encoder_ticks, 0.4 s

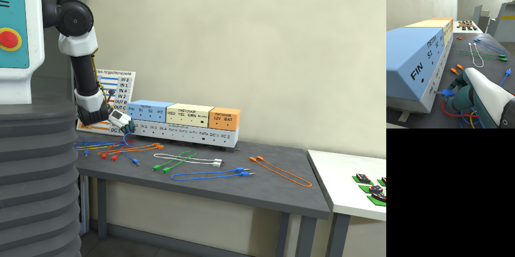R joints 22 15 62 -35 -97 154, 428 -522 63, 30 -52 -80, -86 -51 1, 4, tips 16 34 124, 15 61 125, 7 45 62, -10 43 56, -22 42 51. Torso joints 417. Base. Camera -817 -22 395, 80 -56 -23, -57 -82 6
2297,2223,2752,1650,948,3803,4,16,34,124,15,61,125,7,45,62,-10,43,56,-22,42,51,417,0,0,2048

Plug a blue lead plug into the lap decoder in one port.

2296,2222,2756,1649,945,3801,0,16,45,120,17,49,121,7,45,62,-10,43,56,-21,41,51,417,0,0,2048
